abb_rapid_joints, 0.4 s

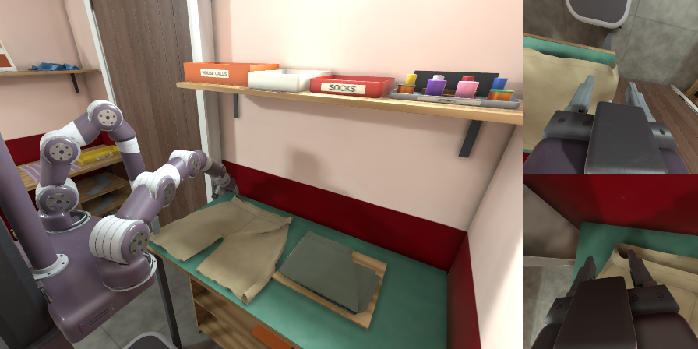R joints -18 67 5 54 -2 17 1, 708 18 67, 56 17 -81, 31 -95 1, 60. L joints -17 18 30 127 -4 5 -160, 302 118 48, 1 0 -100, 0 100 0, 60. Torso joints 682. Base. Camera -147 -745 717, 75 50 -43, 56 -83 1
T_ROB_R: MoveAbsJ [-17.9,67.0,5.5,53.9,-1.6,17.2,1.3], vmax, fine, tool0;
T_ROB_R: g_MoveTo 60.4;
T_ROB_L: MoveAbsJ [-16.7,17.8,29.6,127.3,-3.5,4.9,-159.9], vmax, fine, tool0;
T_ROB_L: g_MoveTo 60.2;
Set_torso [681.8];
Set_base [0.0,0.0,0.0];

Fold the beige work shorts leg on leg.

T_ROB_R: MoveAbsJ [-17.8,68.8,5.2,52.3,-0.8,16.9,0.7], vmax, fine, tool0;
T_ROB_L: MoveAbsJ [-16.8,18.7,32.2,125.9,-6.2,2.6,-157.2], vmax, fine, tool0;
Set_base [-0.1,0.0,0.0];
